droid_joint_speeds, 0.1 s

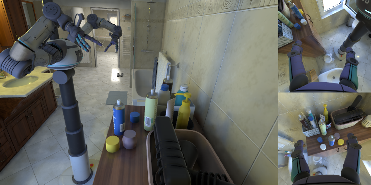R joints 151 93 80 118 78 92 -54, 301 -385 361, 80 -19 -57, -26 -96 -4, 83, tips 0 -50 96, 8 49 97, -8 49 97. L joints 147 33 30 99 8 -66 -24, 305 82 276, -22 -72 -65, -85 47 -23, 83, tips 0 50 96, 8 -49 97, -8 -49 97. Torso joints 659. Camera 436 -962 441, 6 90 -42, 100 -5 4

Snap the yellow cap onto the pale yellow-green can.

[-0.95, 0.48, 0.10, 0.06, -0.46, -0.52, 0.00, 0.00, 0.000, 0.000, 0.000, 0.000, 0.000, 0.000, 0.000, 0.000, 0.000, 0.00, 0.01, -0.01, 0.02, -0.01, 0.02, -0.01, 0.00, 0.000, 0.000, 0.000, 0.000, 0.000, 0.000, 0.000, 0.000, 0.000, 0.007]
